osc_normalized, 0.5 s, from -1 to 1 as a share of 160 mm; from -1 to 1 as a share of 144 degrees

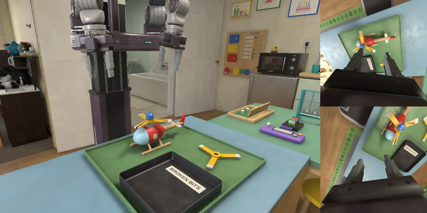R 312 -251 301, 3 7 -100, 76 65 6, 56. L 367 7 317, -6 -15 -99, 44 88 -16, 56. Base. Camera 930 -516 380, -73 62 -29, 65 76 1

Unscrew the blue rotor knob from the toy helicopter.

[0.103, 0.259, -0.181, 0.028, 0.026, -0.376, -0.19, 0.101, 0.135, -0.493, -0.079, -0.022, -0.184, -0.19, 0.000, 0.000, 0.000]
